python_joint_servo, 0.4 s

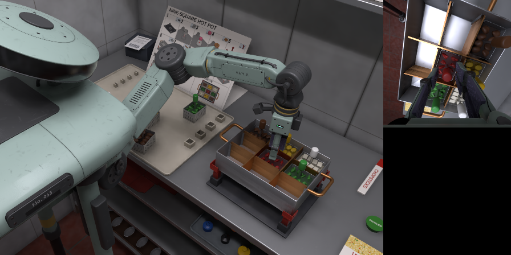R joints -11 113 76 93 -114 -101 -14, 606 -321 184, 0 0 -100, 96 28 0, 38. Torso joints 617. Base. Camera -165 -603 945, 59 45 -66, 64 -77 4
arm.servo_j([-0.188, 1.969, 1.329, 1.617, -1.986, -1.770, -0.237])
arm.gripper.move(0.038)
torso.move(0.617)
base.move(0.000, 0.000, 0.000)

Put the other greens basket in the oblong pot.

arm.servo_j([-0.262, 2.034, 1.247, 1.544, -2.046, -1.867, -0.147])
